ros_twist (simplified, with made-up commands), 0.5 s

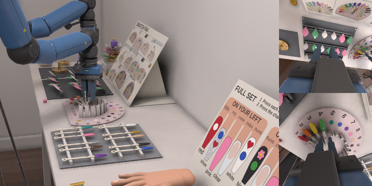R 425 90 40, 0 0 -100, 90 -44 0, 20. L 472 375 134, 1 0 -100, 0 -100 0, 31. Base. Camera 148 -1572 594, 26 92 -31, 96 -27 1

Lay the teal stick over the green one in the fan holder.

right_twist: {linear: {x: -0.016, y: -0.038, z: 0.113}, angular: {x: 0.01, y: -0.01, z: -0.19}}
right_gripper: {position: 0.020}
left_twist: {linear: {x: 0.000, y: 0.000, z: 0.000}, angular: {x: 0.00, y: 0.00, z: 0.00}}
left_gripper: {position: 0.031}
cmd_vel: {linear: {x: 0.000, y: 0.000}, angular: {z: 0.000}}
